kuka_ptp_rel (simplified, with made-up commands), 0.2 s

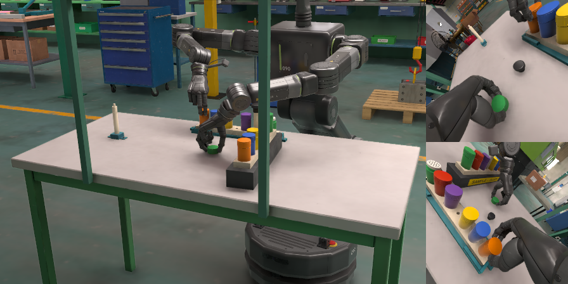R joints 115 72 -114 129 71 -49 32, 427 -227 85, 0 0 -100, 85 53 0, 34, tips 13 19 124, 25 69 125, 6 67 124, -10 43 56, -22 42 51. L joints 89 7 -91 49 112 -55 -45, 609 -53 22, 0 0 -100, -20 98 0, 32, tips 15 -23 124, 24 -70 125, 6 -69 125, -10 -43 56, -22 -42 51. Torso joints 220. Base. Camera 1934 920 632, -76 -56 -34, -58 81 -3

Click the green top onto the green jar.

R: PTP_REL {A1 0.12, A2 0.05, A3 0.10, A4 0.17, A5 0.07, A6 -0.19, A7 0.07}
R: GRIP(37.3)
R: SET_thumb({thumb_x 0.1, thumb_y -2.5, thumb_z 0.2})
R: SET_index({index_x -0.4, index_y 1.0, index_z 0.1})
R: SET_middle({middle_x 0.0, middle_y 2.5, middle_z 0.2})
L: PTP_REL {A1 0.89, A2 1.74, A3 0.59, A4 3.18, A5 0.15, A6 -1.50, A7 -0.23}
L: GRIP(16.7)
L: SET_thumb({thumb_x 0.0, thumb_y 2.2, thumb_z 1.0})
L: SET_index({index_x -0.2, index_y -0.9, index_z 0.0})
L: SET_middle({middle_x 0.1, middle_y -1.0, middle_z 0.0})
